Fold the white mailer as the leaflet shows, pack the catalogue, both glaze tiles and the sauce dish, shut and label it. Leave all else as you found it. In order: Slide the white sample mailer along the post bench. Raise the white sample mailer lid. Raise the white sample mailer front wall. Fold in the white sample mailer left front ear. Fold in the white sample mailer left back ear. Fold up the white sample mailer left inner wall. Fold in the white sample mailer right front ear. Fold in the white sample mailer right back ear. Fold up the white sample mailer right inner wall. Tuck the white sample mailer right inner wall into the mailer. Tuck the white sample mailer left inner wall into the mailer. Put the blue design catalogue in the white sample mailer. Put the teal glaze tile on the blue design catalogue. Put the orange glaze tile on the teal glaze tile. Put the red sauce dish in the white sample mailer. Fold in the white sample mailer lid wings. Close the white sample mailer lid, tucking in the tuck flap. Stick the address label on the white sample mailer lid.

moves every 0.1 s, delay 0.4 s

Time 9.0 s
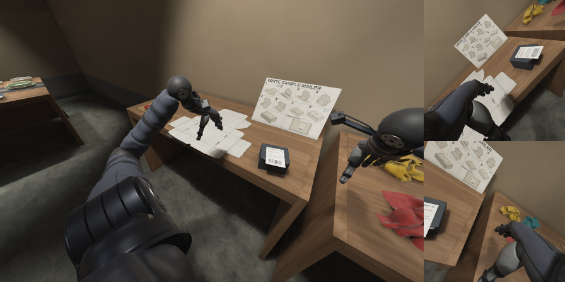C538 R604581320500600500576500565096t515488623i521606624m504606625r487607622l472604602e610536226 L498581369500600500424500435096t515512623i521394624m504394625r487393622l472396602e424586335 E549537

hold
R500497500 L500497500
R500491500e500491500 L500491500e500491500
R500483500e500483500 L500483500e500483499
R499477499e500477500 L500476499e500477500
R499473499e499476500 L500473499e500474502
R500474500e499477500 L500474500e500475502
R500479500e500479500 L500479500e500479500
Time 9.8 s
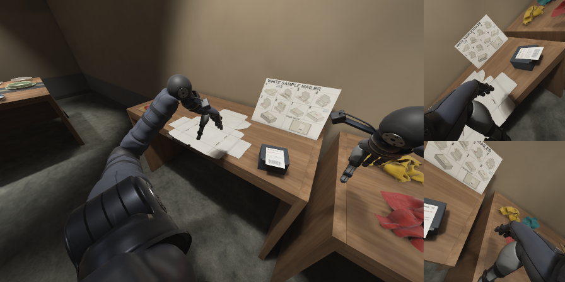C538 R604581320500600500576500565096t515488623i521606624m504606625r487607622l472604602e609537226 L498580369500600500424500435096t515512623i521394624m504394625r487393622l472396602e424587335 E549537

R500480500e500479500 L500480500e500480499
R501479500e500478500 L500479500e500479500
R501480499e500480500 L500480499e500481499
R500487499e501484500 L500487499e500487497
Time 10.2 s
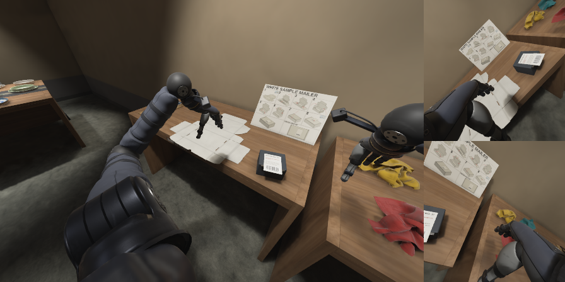C538 R603579320500600500576500565096t515488623i521606624m504606625r487607622l472604602e609536226 L498579370500600500424500435096t515512623i521394624m504394625r487393622l472396602e424586336 E549537

hold
hold
hold
hold
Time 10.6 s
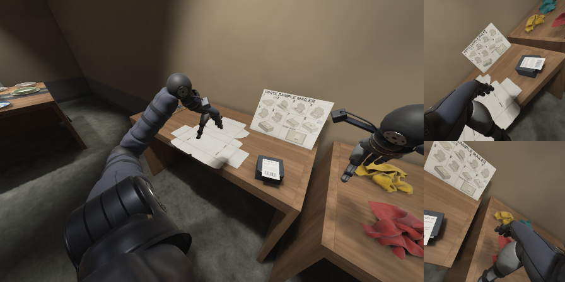C538 R604580320500600500576500565096t515488623i521606624m504606625r487607622l472604602e609536226 L498579369500600500424500435096t515512623i521394624m504394625r487393622l472396602e424586336 E549537

hold
hold
R498501500501500502500
R494504501501500505500
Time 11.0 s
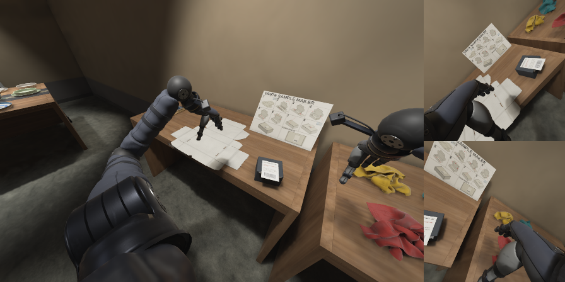C538 R604581320500600500576500565096t515488623i521606624m504606625r487607622l472604602e610536226 L498581369500600500424500435096t515512623i521394624m504394625r487393622l472396602e424586335 E549537

R488507501502499509500
R482510501504499513500e504507496
R476512501505500518500e506510493
R470511501506501523500e507513492
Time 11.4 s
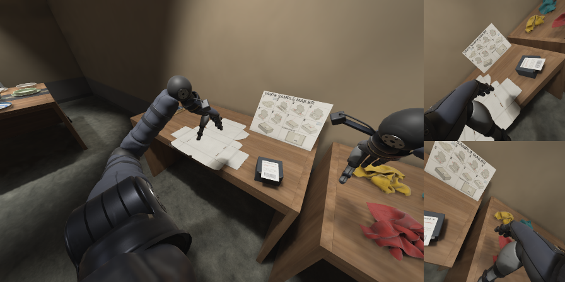C538 R603582320498600501576501565096t515488623i521606624m504606625r487607622l472604602e610536226 L498581369500600500424500435096t515512623i521394624m504394625r487393622l472396602e424586335 E549537

R465509501507502528500e508516490
R461506500507503532500e508517489
R458500499507504536500e509520486
R457492498507506540500e509524485
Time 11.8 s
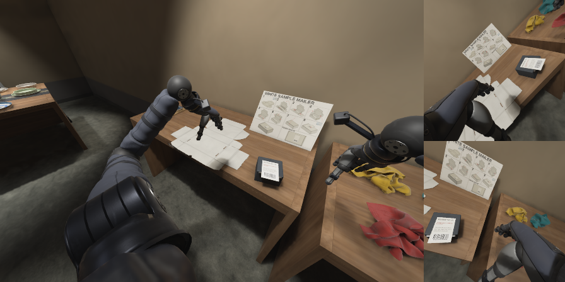C538 R593586321476597507574514566096t515488623i521606624m504606625r487607622l472604602e612540224 L498581369500600500424500435096t515512623i521394624m504394625r487393622l472396602e424586335 E549537

R459484496507509544500e509526482
R465475495506511548500e509527479
R474466495504513552500e507530479
R485458495502515555500e506530477 L500499500
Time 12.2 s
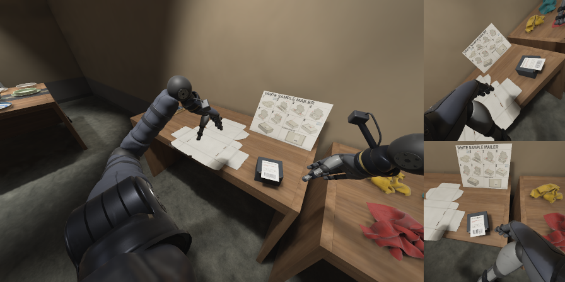C538 R574587321434573518564541565096t515488623i521606624m504606625r487607622l472604602e615547220 L498581369500600500424500435096t515512623i521394624m504394625r487393622l472396602e424586335 E549537

R498453495500516557500e504529477
R514451495499517559500e503530474
R530452495497519561500e501529474
R546458494495519563500e500527473
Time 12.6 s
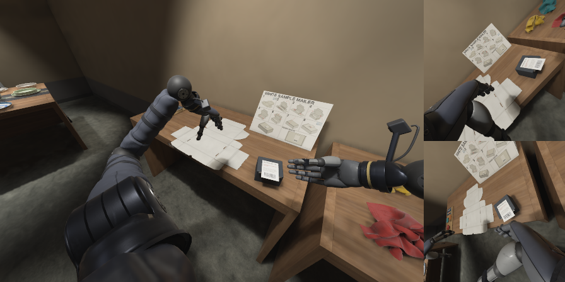C538 R559572320407511536532573561096t515488623i521606624m504606625r487607622l472604602e618559212 L498581369500600500424500435096t515512623i521394624m504394625r487393622l472396602e424587335 E549537

R559466492495519564500
R570477490494519564500
R576490488493519565500
R577504484493518565500
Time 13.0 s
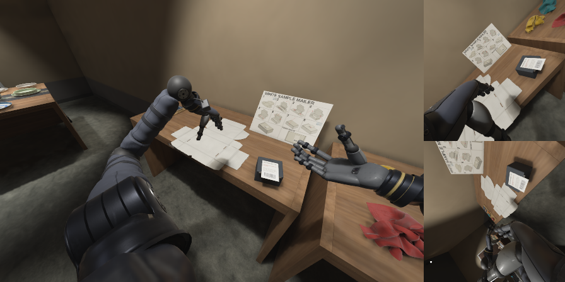C538 R569549319444442559478579557096t515488623i521606624m504606625r487607622l472604602e620570201 L498581369500600500424500435096t515512623i521394624m504394625r487393622l472396602e424586335 E549537

R573519479493518563500e494519479
R565531475492517561500e493519480
R554542472492516560500e492519482
R542549469492516558500e493515483
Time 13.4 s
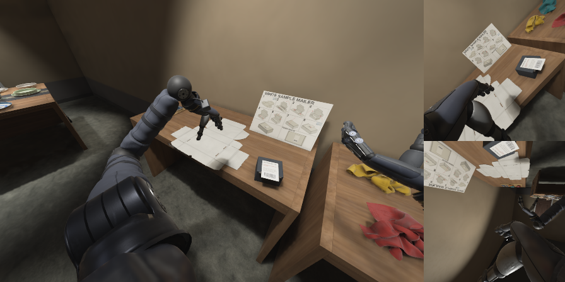C538 R602541315528434570434540564096t515488623i521606624m504606625r487607622l472604602e619579191 L498581369500600500424500435096t515512623i521394624m504394625r487393622l472396602e424586335 E549537

R528552466491516554500e493512483
R515552465490514551500e493511484
R504551464489513548500e493510484
R495548463489512544500e494508485
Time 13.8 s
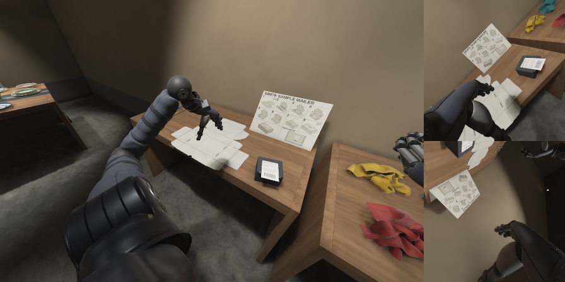C538 R630558304579495561439487579096t515488623i521606624m504606625r487607622l472604602e616587182 L498581370500600500424500435096t515512623i521394624m504394625r487393622l472396602e424586335 E549537

R488542464488512539500e495506485
R483536465488510535500e495505487
R479529466488509531500e495504488
R478524468488508527500e495504489
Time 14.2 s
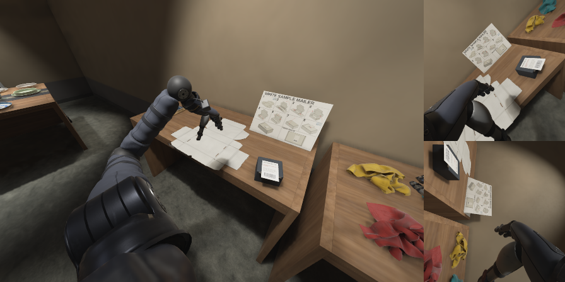C538 R635583288568561540476467591096t515488623i521606624m504606625r487607622l472604602e613592174 L498581369500600500424500435096t515512623i521394624m504394625r487393622l472396602e424587335 E549537

R479518471489506524500e496503491
R480514475491505520500e496503492
R483511478492504516500e497502494
R486507482493503512500e498501495
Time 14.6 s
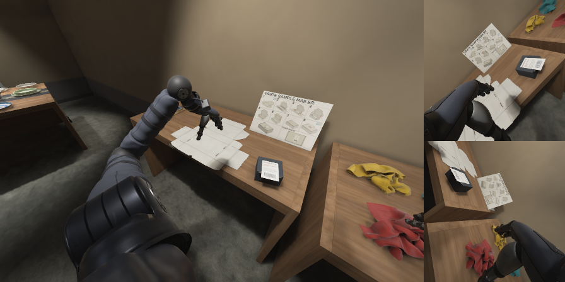C538 R626599272534592519504479598096t515488623i521606624m504606625r487607622l472604602e611594168 L498581369500600500424500435096t515512623i521394624m504394625r487393622l472396602e424586335 E549537

R490505486494502509500e499500497
R493503491496501506500e499500499
R497501496498501503500
hold
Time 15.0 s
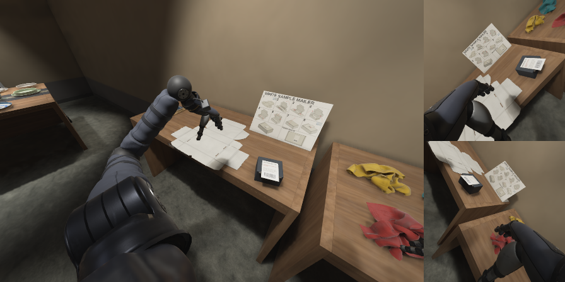C538 R617605260508600505515494599096t515488623i521606624m504606625r487607622l472604602e609595164 L498581369500600500424500435096t515512623i521394624m504394625r487393622l472396602e424586335 E549537

hold
hold
R500500500 B500500501
B500500506
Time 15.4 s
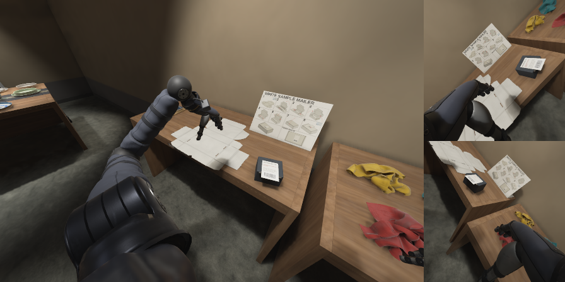C538 R614606257500600500517500599096t515488623i521606624m504606625r487607622l472604602e608595163 L498581370500600500424500435096t515512623i521394624m504394625r487393622l472396602e424586335 E549537

B500500513
B500500522
R499500501 B500500529
L499500500 B500500536
L499500500 B500500542
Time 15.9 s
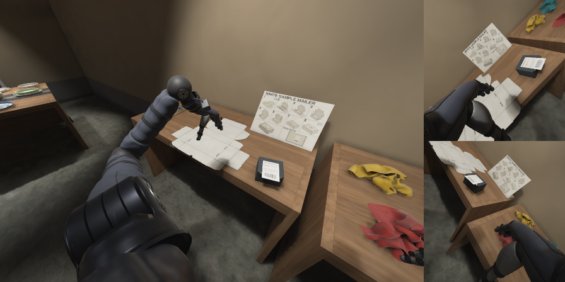C538 R614606257500600500517500599096t515488623i521606624m504606625r487607622l472604602e608595163 L498581370500600500424500435096t515512623i521394624m504394625r487393622l472396602e424586336 E549537

L499500500 B500500548
B500500554
L499500500 B500500560
R499499501500499500500 B500500565
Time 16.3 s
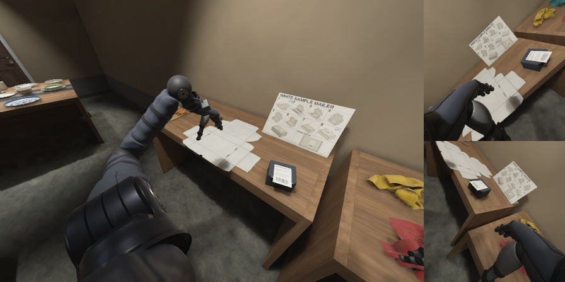C538 R614606257500600500517500599096t515488623i521606624m504606625r487607622l472604602e607595161 L497581369500600500424500435096t515512623i521394624m504394625r487393622l472396602e425586336 E549537

L499500500 B500500570
B500500574
R500500500 B500500577
B500500580
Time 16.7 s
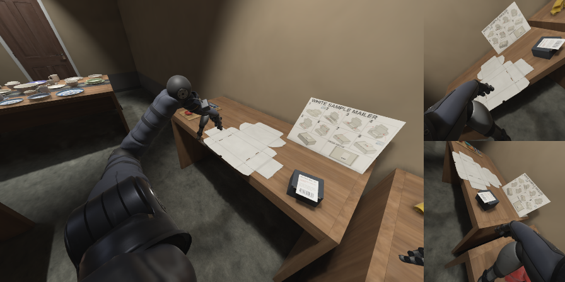C538 R614606257500600500517500599096t515488623i521606624m504606625r487607622l472604602e607595160 L497581369500600500424500435096t515512623i521394624m504394625r487393622l472396602e426587337 E549537

B500500582
B500500584
B500500585
B500500586
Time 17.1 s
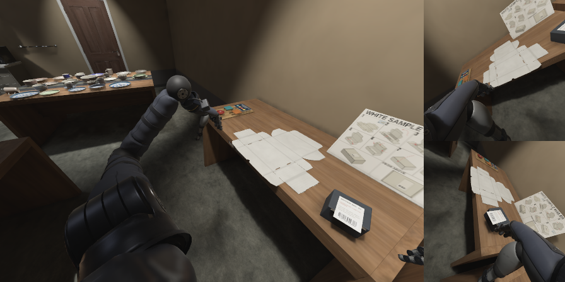C538 R614606258500600500516500599096t515488623i521606624m504606625r487607622l472604602e607595160 L497581370500600500424500435096t515512623i521394624m504394625r487393622l472396602e427587337 E549537

B500500585
B500500584
B500500582
B500500580
